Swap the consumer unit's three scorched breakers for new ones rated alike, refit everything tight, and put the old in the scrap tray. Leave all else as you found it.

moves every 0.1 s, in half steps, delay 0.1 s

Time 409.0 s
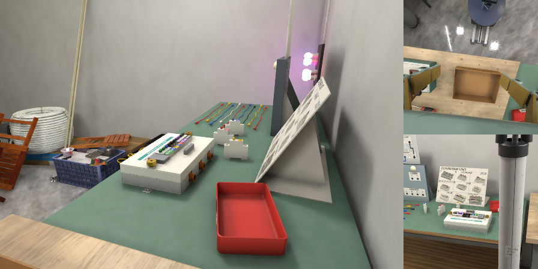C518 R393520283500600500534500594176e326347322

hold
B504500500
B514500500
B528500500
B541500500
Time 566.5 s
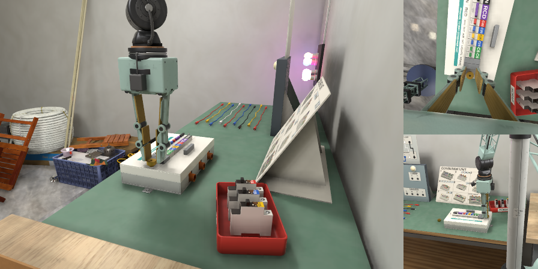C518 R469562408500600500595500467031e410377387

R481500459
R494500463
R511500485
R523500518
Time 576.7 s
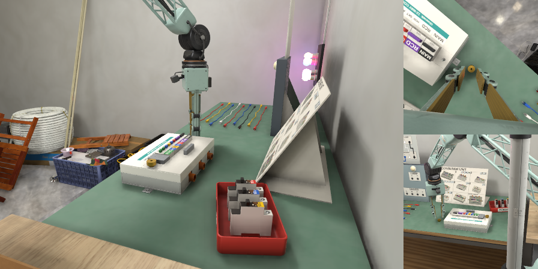C518 R494573487500600500482500598038e417417433

R501522503500478500500
R501526503500470500500
R499522502501474498500
R500514500501484498500
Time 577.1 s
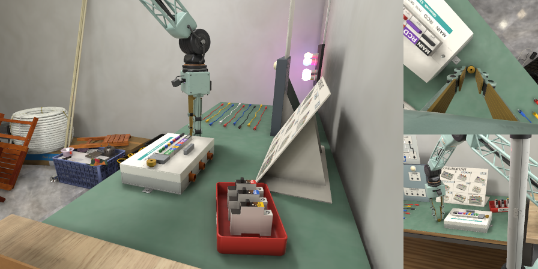C518 R495577487500600500466500594033e418420434

R500506500500492500500
hold
hold
R498498499500500500467
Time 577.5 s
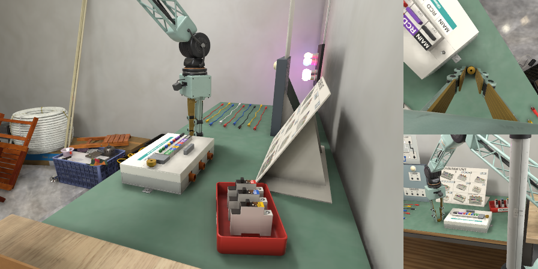C518 R495579487500600500458500591033e418422434

hold
hold
hold
hold
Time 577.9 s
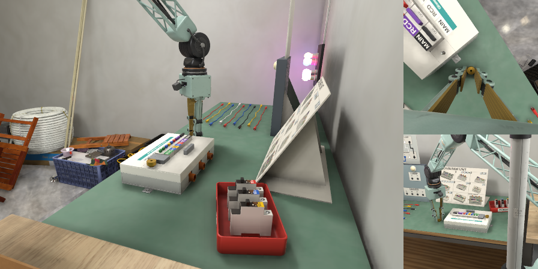C518 R494579487500600500458500591024e418421434

hold
hold
hold
R500484500
R500466500
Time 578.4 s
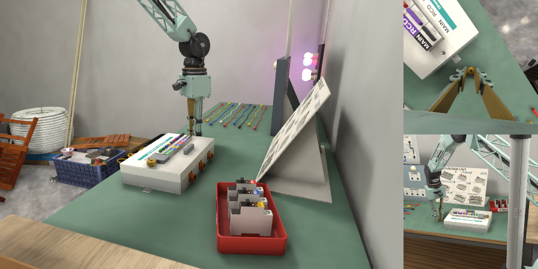C518 R494579487500600500458500591023e418421434

R500438500
R501422498500498500500
R498424490499486502500
R495442481499468502500
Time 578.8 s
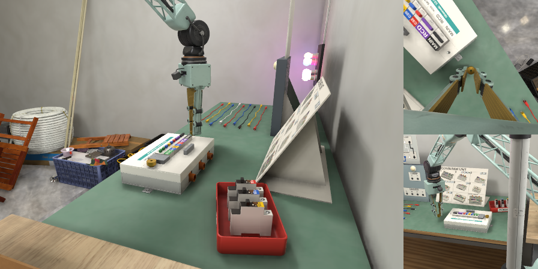C518 R495567487501600500458500591023e415413432

R493470471499454502500
R491486466499444502500
R491496466499440502500
R491500466497440501500
